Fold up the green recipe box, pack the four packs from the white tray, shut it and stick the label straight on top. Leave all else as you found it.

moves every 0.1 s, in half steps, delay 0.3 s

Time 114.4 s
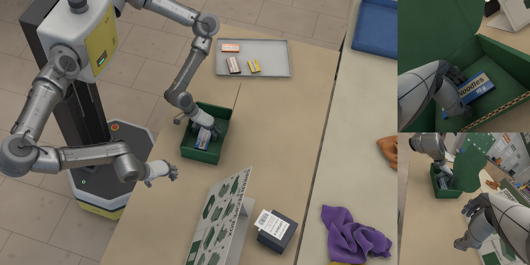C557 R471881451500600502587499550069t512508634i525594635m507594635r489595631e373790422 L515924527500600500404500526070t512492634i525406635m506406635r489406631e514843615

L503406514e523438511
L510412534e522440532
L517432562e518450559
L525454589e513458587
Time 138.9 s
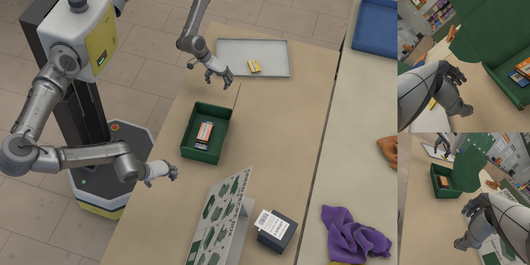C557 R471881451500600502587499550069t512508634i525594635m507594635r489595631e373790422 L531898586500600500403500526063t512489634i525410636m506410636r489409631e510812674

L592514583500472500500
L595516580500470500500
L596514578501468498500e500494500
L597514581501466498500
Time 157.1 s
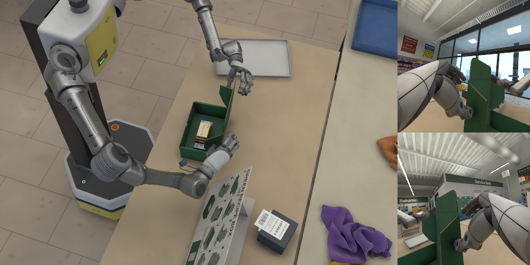C557 R530878493517542589575436515072t511506634i525594635m507595635r488595632e435824436 L545878552474542413440564548073t511494634i525405636m507405635r489405631e499845676

R466504515496490466500 L463504503486510469500
R463502511497490463500 L461504506485510466500t500498500
R463504511499490465500 L463504507486510469500
R476502508500492478500t500501501 L474502505490508481500
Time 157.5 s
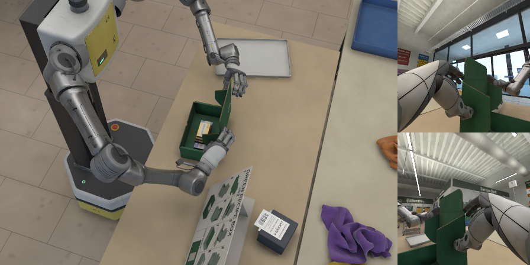C557 R526878497521541589561424521071t511507634i525594635m507595635r488595632e434827436 L539878551477540411455576546072t511493634i525405636m507405635r489405631e497849675

hold
Li500501500
hold
R497498503t500502500i500498500m500499500r500497500
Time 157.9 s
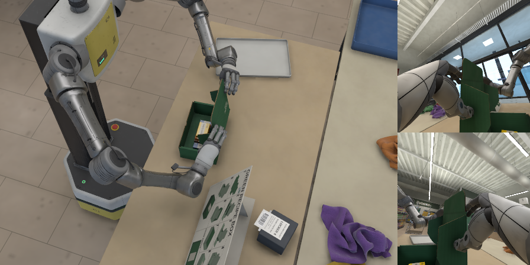C557 R521879498523539589547415524072t511507634i525595635m507595635r488595632e432830437 L534879552479538410469585543072t511493634i525405636m507405635r489405631e496851675

R492500503501498496500t500508500i500495500m500497500r500494500 L494500500498502495500
R480506507499492485500t500513499i500492500m500496500 L481504504493508484500t500498500
R470512510499486474500t500513500 L469510507488514476500
R466516510499482470500t500510500m500497500r500498500 L464516510487518473500
R466518510497480469500t500506500i500494500m500496500r500495500 L464518510487518472500
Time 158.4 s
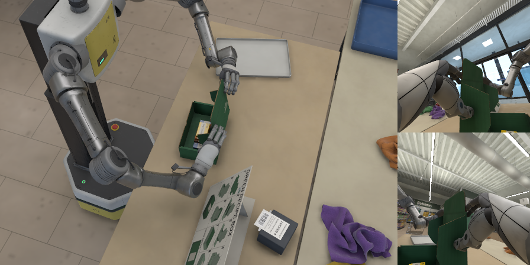C557 R520879498522538590545414525069t512508634i525593635m507593635r488591632e432831437 L534879552478538410472586543072t511493634i524405636m507405635r489405631e496852675

R466518510497480469500t500503500m500497500r500495500 L467520508489520472500
R466522510495480470500t500502500i500496500r500496500 L467522508489520472500
R469524509495478470500r500497500e525522529 L469524507492520471500
R471526508492478471500t500501500e530520529 L470526505493520469500
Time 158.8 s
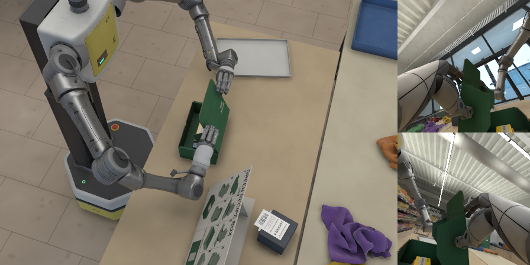C557 R514883500519536591523408531060t512513634i524591636m507589635r488587632e434837440 L527882554475535410494592538072t512493634i525405636m507405635r489405631e496853672

R473526509492480471500e530520529 L473526504495522470500
R473528509490480470500t500500499i501498500e523522528 L474528505496522471500t500499501
R475530510489480472500e523520528 L474528505496520471500
R478528507490482477500 L477526504498518473500
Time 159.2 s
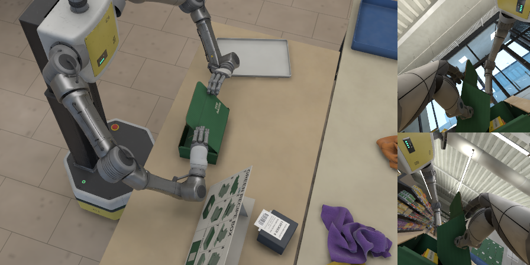C557 R508888501514537592499407537060t512513634i524589636m506588635r488583632e438840444 L521887556471536411519593532071t512492634i525405636m507405635r489405631e498854667

R487516506493488484500t500501500i500498500m500499500 L487516501499512485500t500499500
Rr500499500
R497498503
hold
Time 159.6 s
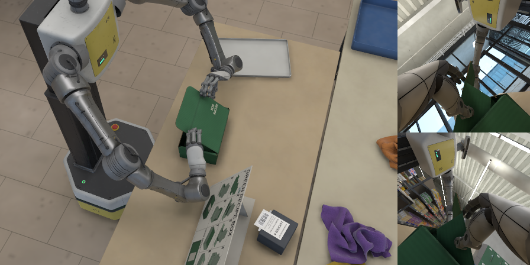C557 R503894502511541591477412542060t512512633i525588636m506588635r488583632e441842447 L517893557467541415540588527072t511493634i525406636m507405635r489405631e501854664

R497494497503502503500i500499500m500501500 L499496502499500504500t500502500i500496500m500497500r500497500
R499482485508510514500t499494501i500507501m500508501r500509501 L505486508499494513500t499507500i500493500m500493500r500493500
R499474470512516524500t497485501i500518501m500519501r500519500 L512478518501490520500t498512499i500490500m500490500r500490500
R498472450513516528500t497480500i500522500m500523500r500524500 L518476531501488524500t498514499i500489500m500489500r500489500
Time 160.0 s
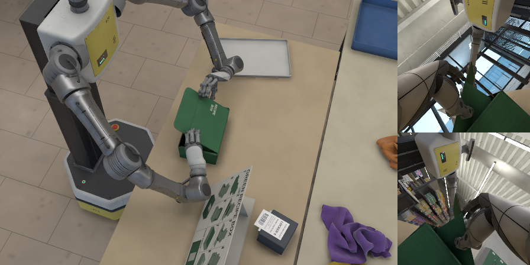C557 R503894502510541591477412542060t512511634i525588636m506587635r488582632e441842447 L517893557467541415540588526072t511493634i525405636m507404635r489404631e501854663

R497474437509514527500t498485498i500513499m500517499r500518499 L521480540501490524500t498511499i500492500m500489500r500489500
R499470435503518525500i500507498r500512499 L526482549502490522500i500495500
R503462449494524526500r500507499 L530482550505490519500i500496499
R508444473477534525500e442402434 L533482543513488516500
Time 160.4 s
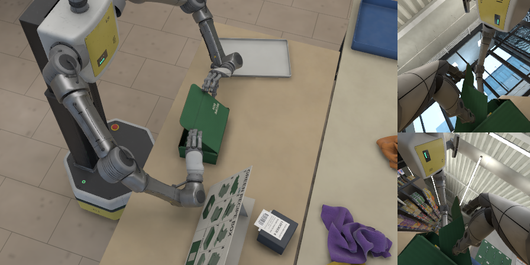C557 R504888492513537592498407537102t509492634i525610636m507610636r488606632e435840442 L521889562467537413524592530101t509508633i525391636m507391636r489391632e498853669

R510428495460542525500e423366427 L539480532523488511500
R512418509450546528500e413356438 L547478516539486504500i500499500
R512416513449548527500e418362457 L554478504552486499500
R515416517447548526500e430378475 L559476497557486497500
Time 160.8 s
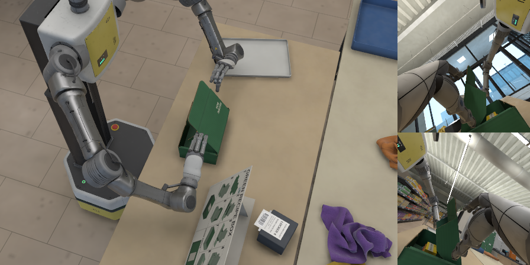C557 R506879485525553581525416547104t509490633i525609636m507613635r488613631e423822429 L528886571469541414510591540104t509510633i525389635m507388635r489387631e497847677

R518420520446548528500 L562478494557486497500
R522426526450548528500 L560482489557486497500
R528438539457548528500 L552492482555488496500
R540458563469546529500 L541508467551492496500
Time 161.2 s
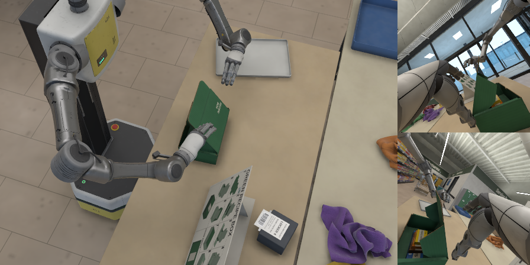C557 R510864487532583545559445560104t509490633i525609636m507613635r488613631e408796423 L541883572477571434505569572104t509510633i525388635m507387635r489387631e504829679

R552476582478544528500 L530526451546496498500
R558486593483544528500 L521540440540498501500
R558488598485544526500e641484568 L515546435537500499500
R556488599488544525500e644470588 L508548436534500500500
